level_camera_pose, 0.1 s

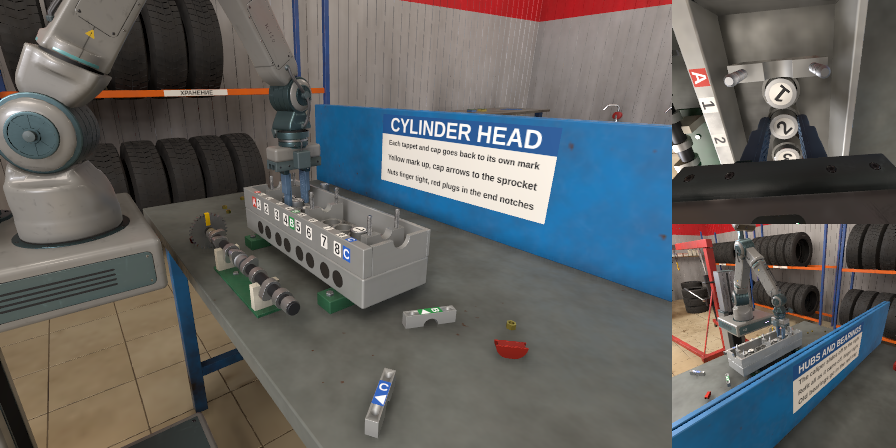R -91 242 831, 1 100 1, 82 -2 57, 32. Base. Camera 1156, 0 34 94, 100 1 0
R477560458501600501582498557032 B500500500

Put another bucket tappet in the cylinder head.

R477561458501600500582499557043
